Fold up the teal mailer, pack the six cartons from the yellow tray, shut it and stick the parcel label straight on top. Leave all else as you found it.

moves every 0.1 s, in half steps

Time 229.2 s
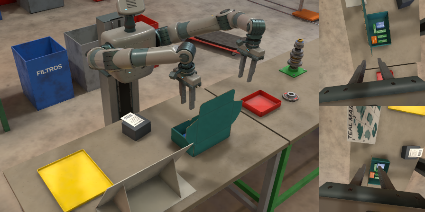C535 R527729581507600506439499579045e446684608 L602730639492600495439499579045e588684723

hold
hold
R499504502 L497504503
R497518503e507520501 L497518503e496518492
R497536503e506538499 L497536503e498536493
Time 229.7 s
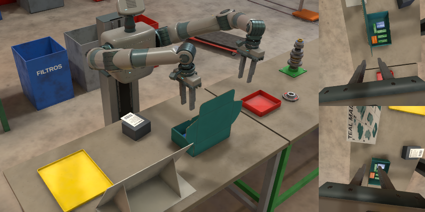C535 R528731581507600505439500579045e446685608 L601731639492600495439500579045e588684723

R497552503e506552499 L497552503e498552493
R499556502e506558499 L497556500e499558492
R499550502e507556501 L499550502e498556490
R497534503e511548506 L499534502e492546488
Le492528488
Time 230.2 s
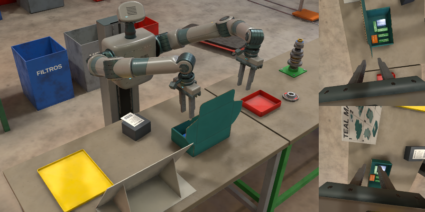C535 R528742581507600506439500579045e446695607 L602742638492600495439500579045e588694723

hold
hold
hold
R497500500
hold
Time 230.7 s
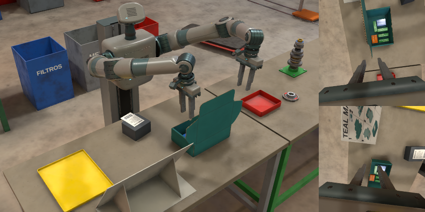C535 R528742581507600506438500579045e446696608 L602742638492600495439500579045e587695723

R499504502500502500491 L496504502501500498491
R505528504502500501500 L491528498503500500500
R512558507503500503500 L488558493504498501500
R517586508 L486584489
R518600507 L489596488
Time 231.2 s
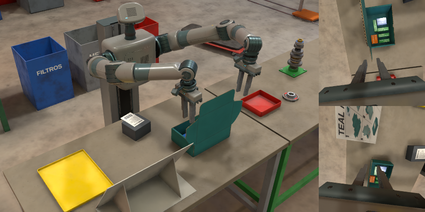C535 R530752582505600507439498579036e447700607 L600752637492600497438498579036e589699722

R512598507503500500500 L488596493502500501500e516546493
R504586508 L488586498e514540496
R499558507 L492558501
R498528506500500500464 L494528501500500500464
R499508504
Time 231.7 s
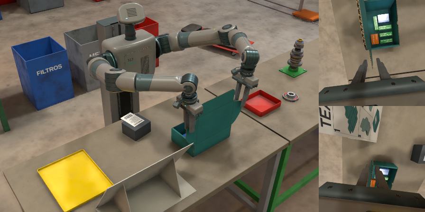C535 R531766583505600508439497579008e446708603 L599766636492600497438497579020e592706722

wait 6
L497498503
hold
hold
hold
hold
R490498512497524497500 L490498512497478497500
R483498525495550496500 L480498522495452496500
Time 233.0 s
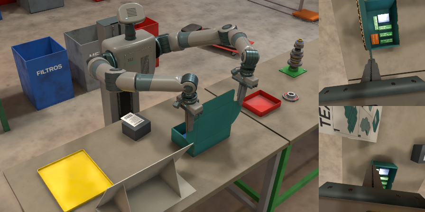C535 R531766583505600507441497580002e446708603 L599766636492600497436497577002e592706723

R480498538493580497500e452470492 L466498529494420495500e515476548
R482498547497600497500e463460504 L458498530497398497500e509468540
R490498551500616500500e482448516 L451498522500384500500e497464526
R497498554502624501500e500446523 L446498516502378501500e487462510
R507498555500626500500e515448530 L442500507499376502500e477458497
